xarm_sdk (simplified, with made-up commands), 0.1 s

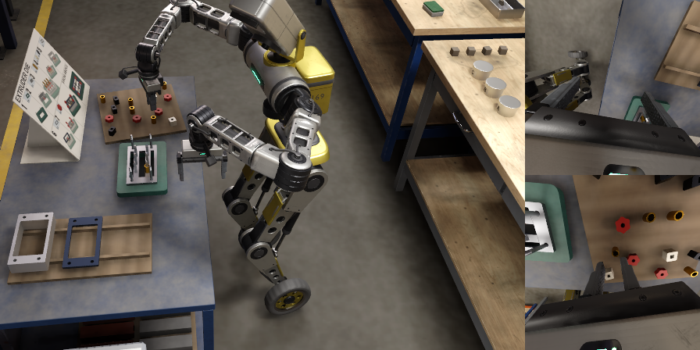R 416 -226 103, 1 0 -100, 9 -100 0, 28. L 360 242 181, 0 0 -100, 98 -21 0, 110. Base. Camera 646 1340 1320, -28 -65 -71, -94 34 6
right.set_servo_cartesian([416.2, -226.1, 103.1, -179.8, -0.3, 5.3])
right.set_gripper_position(217)
left.set_servo_cartesian([359.9, 241.7, 180.9, 179.9, 0.0, 77.8])
left.set_gripper_position(848)
base.move(0.0, 0.0, 0.0)

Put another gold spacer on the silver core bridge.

right.set_servo_cartesian([414.6, -233.4, 75.6, -180.0, 0.0, 5.3])
left.set_servo_cartesian([360.2, 242.1, 180.6, 179.9, 0.0, 77.8])
